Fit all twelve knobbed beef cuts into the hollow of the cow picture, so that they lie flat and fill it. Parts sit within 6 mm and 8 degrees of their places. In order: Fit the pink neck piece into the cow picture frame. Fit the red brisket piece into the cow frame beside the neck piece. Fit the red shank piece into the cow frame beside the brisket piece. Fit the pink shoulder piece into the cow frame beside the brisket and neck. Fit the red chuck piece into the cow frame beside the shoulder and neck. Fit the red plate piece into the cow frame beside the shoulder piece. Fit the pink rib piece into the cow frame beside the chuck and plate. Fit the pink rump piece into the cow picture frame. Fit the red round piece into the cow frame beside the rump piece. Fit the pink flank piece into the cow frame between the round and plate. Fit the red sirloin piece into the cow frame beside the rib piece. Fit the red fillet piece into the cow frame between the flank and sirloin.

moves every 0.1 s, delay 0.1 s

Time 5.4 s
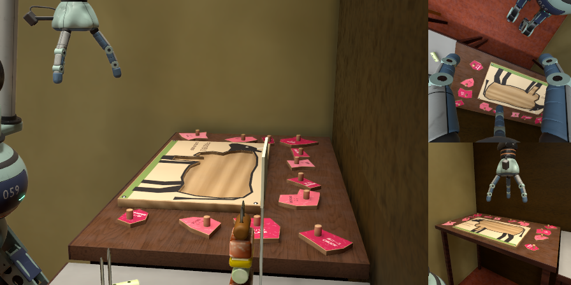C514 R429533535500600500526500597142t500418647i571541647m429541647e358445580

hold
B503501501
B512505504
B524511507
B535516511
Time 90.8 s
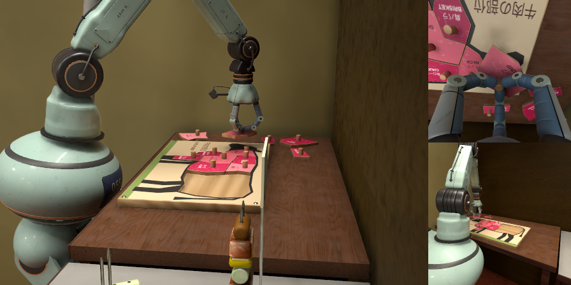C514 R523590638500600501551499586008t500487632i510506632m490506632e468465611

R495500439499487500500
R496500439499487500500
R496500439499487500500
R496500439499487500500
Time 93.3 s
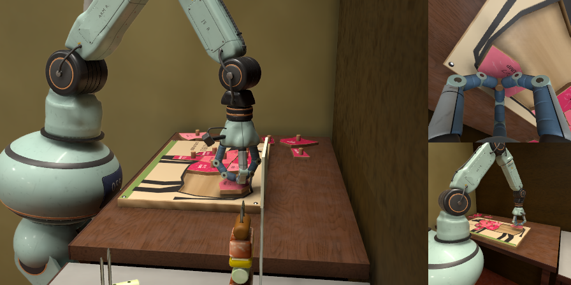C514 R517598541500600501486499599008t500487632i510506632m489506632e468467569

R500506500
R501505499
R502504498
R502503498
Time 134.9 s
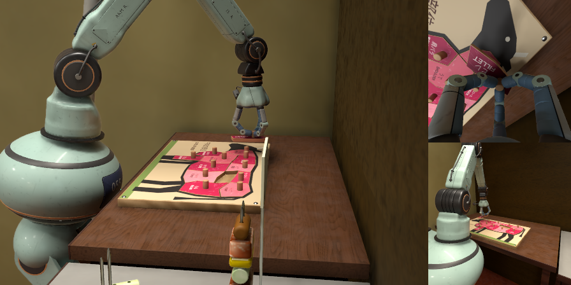C514 R531590625506600499600494506008t500488631i511506632m489506632e469465605

R485500461497468500500
R485500460497468500500
R486500461497468499500
R486500460496468499500
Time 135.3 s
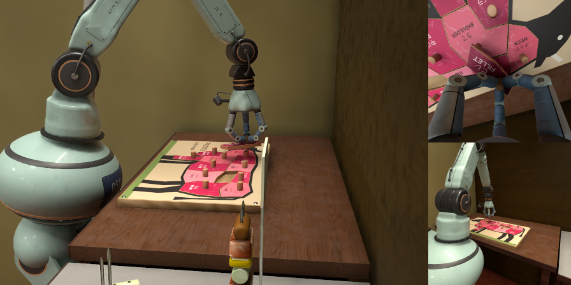C514 R524590608508600499586494551008t500488631i511506632m489506632e464460598

R486500461496468500500
R486500461496468500500
R486501461496468499500
R486503461496468499500
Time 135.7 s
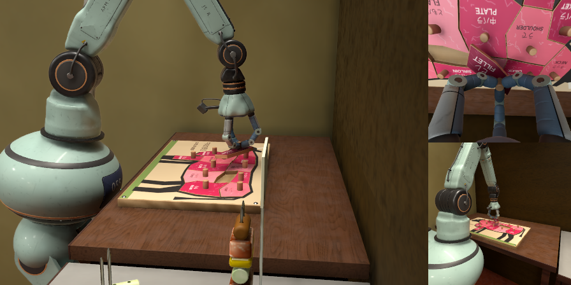C514 R518590590510600499552496585008t500488631i511506632m489506632e459458591

R487506464496471500500
R489509470496475500500
R492510479497482500500
R496510489498490500500
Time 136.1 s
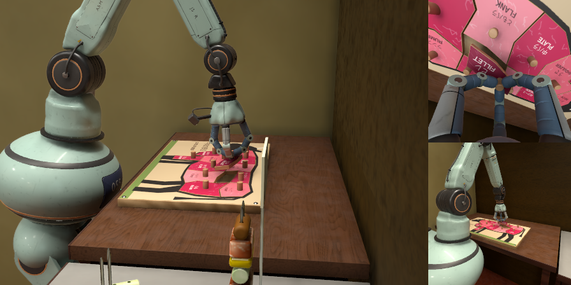C514 R513592575512599498511500599008t500488631i511506632m489506632e458457585

R499509496t500511492i484491486m516491486
R500507498499499500500t500508494i487493490m513492490
R500504499
hold
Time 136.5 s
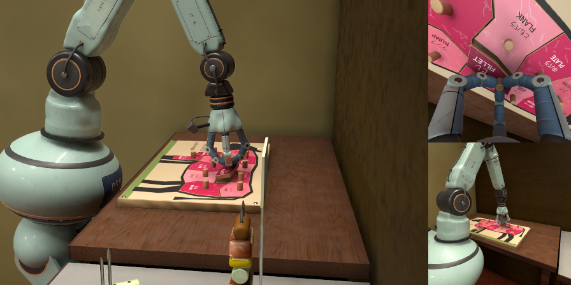C514 R512596571512599498502502600008t500488631i511506632m489506632e460459584

hold
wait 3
R499501500
R499502500
R499503500
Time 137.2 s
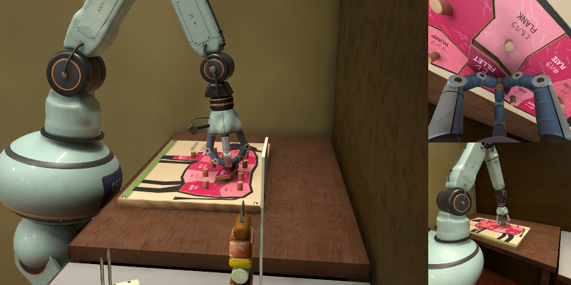C514 R512597571512599497502503600009t500488631i511506632m489506632e461459584

R500504500
R499503500
R497502500500500501500
R498504499501500504500
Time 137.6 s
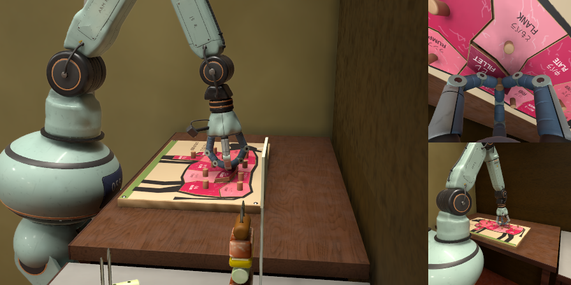C514 R511598571512599497502503600009t500488631i511506632m489506632e462460583

R501506499502500507500
R502506499502499508500
R501505499502498507500
R501502499
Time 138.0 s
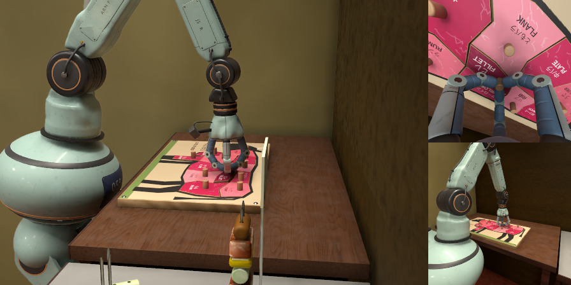C514 R511600571503600499501500600009t500488631i511506632m489506632e465462582

R501500500500500501500
hold
hold
Rt500506496i490494493m510494493
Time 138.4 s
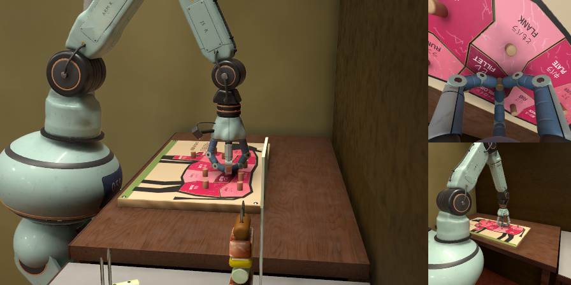C514 R511601571500600500500500600009t500488631i511506632m489506632e467463582

Rt500502499i496498498m504498498
Rt500499500i501500500m499500500
Rt500497500i503502500m497502500
Rt500495500i504503500m496503500
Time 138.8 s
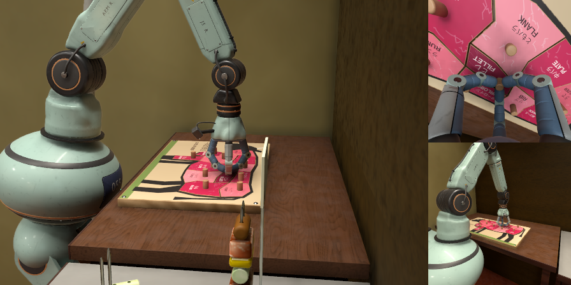C514 R511601571500600500500500600011t500486632i512507632m488506632e467463582

Rt500492501i507504500m493505500
Rt500494500m494504500
Rt500497500i503502500m496502500
hold
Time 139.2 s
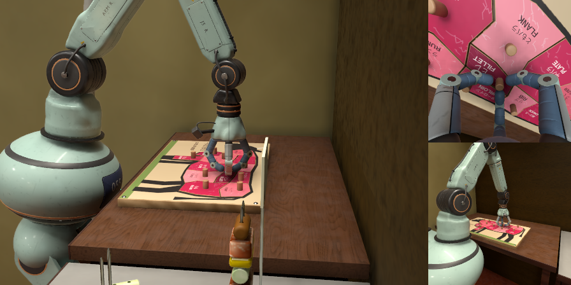C514 R511601571500600500500500600026t500479632i518510632m482510632e467463582

hold
Ri500500501
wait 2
R500498500t500489501i511506501m490506502
R499494500t500485508i518510512m483510513
R498486501t500475514i519511512m481511512
R495477501m487508509
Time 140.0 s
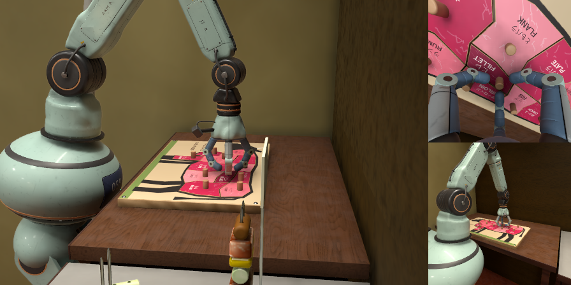C514 R511600571500600500500500600044t500470635i526515636m474515636e466463582

R488469502i509505504m491505504
R480464503t500495502
R473461504t500499500
R469461504
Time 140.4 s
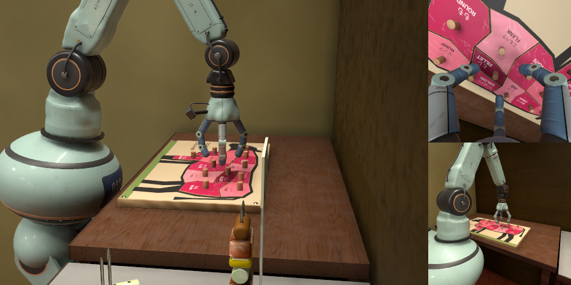C514 R506587572500600500500500600079t500452647i541524646m459524646e453455585

R466461504
R466462505
R466464505
R466467505
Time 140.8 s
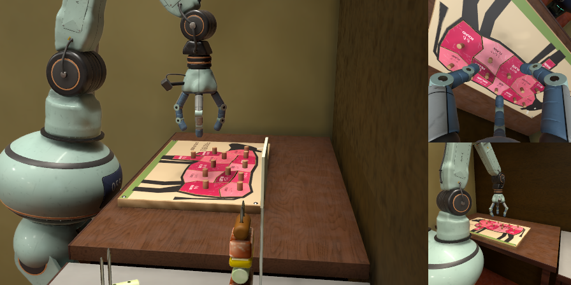C514 R492570574501600500500500600081t500452647i542524646m458524647e430447591

R469475504
R472484504
R479492503
R486497502
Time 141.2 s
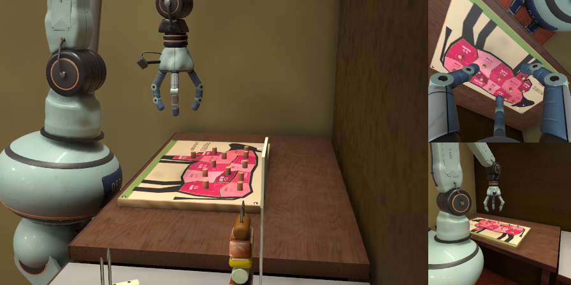C514 R478558576501600500500500600081t500452647i542524646m458524647e409445597

R493499501
hold
hold
hold
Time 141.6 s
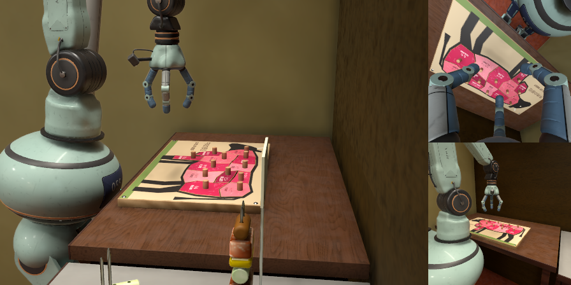C514 R474557576500600500500500600081t500452647i542524646m458524647e405445598

R500500500
hold
hold
hold
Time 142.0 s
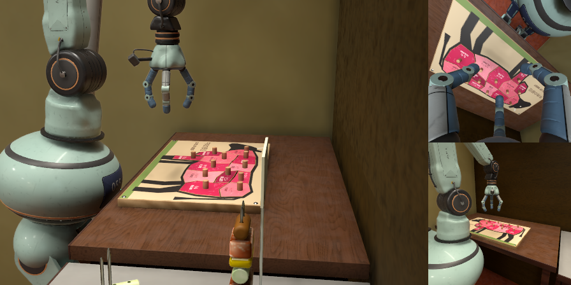C514 R474557576500600500500500600081t500452647i542524646m458524647e405445598

hold
hold
hold
hold
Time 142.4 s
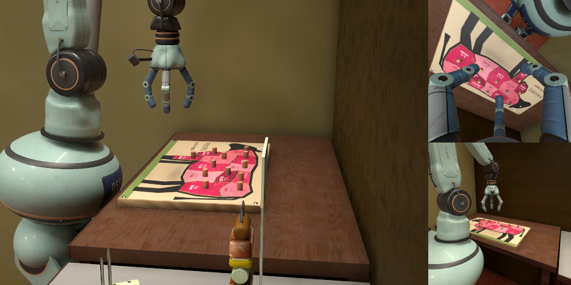C514 R474557576500600500500500600081t500452647i542524646m458524647e405445598

done
